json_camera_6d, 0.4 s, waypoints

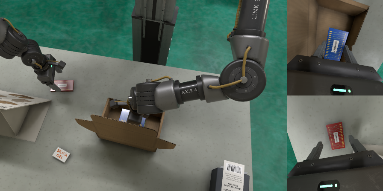R -376 -68 1002, 14 41 90, 9 90 -42, 84. L -42 85 889, -20 38 91, 24 -88 42, 55. Base. Camera 943, 3 -43 -90
{"right": {"position": [-0.376, -0.068, 1.002], "rotation": [0.986, -0.142, -0.088, 0.092, 0.902, -0.421], "gripper": 0.084}, "left": {"position": [-0.042, 0.085, 0.889], "rotation": [-0.950, -0.300, -0.082, 0.241, -0.876, 0.417], "gripper": 0.055}, "base": [0.000, 0.000, 0.000]}

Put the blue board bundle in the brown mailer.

{"right": {"position": [-0.375, -0.051, 1.035], "rotation": [0.989, -0.103, -0.106, 0.049, 0.904, -0.424], "gripper": 0.044}, "left": {"position": [-0.044, 0.115, 0.948], "rotation": [-0.948, -0.307, -0.081, 0.247, -0.874, 0.417], "gripper": 0.042}, "base": [0.000, 0.000, 0.000]}
